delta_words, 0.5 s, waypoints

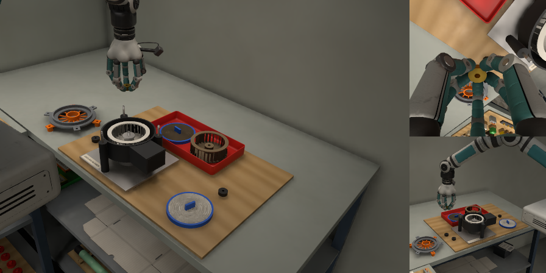R -205 480 1026, 0 100 0, -84 0 -54, 22, tips 0 -19 146, 18 -6 145, 11 15 146, -11 16 146, -18 -6 146. Base. Camera 652, 4 53 84, 100 -7 0

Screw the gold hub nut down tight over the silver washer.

R right 23 up 12 near 117 ccw 17 close 14t500507497i493503497m496494497r505490494l508502496 B500500500
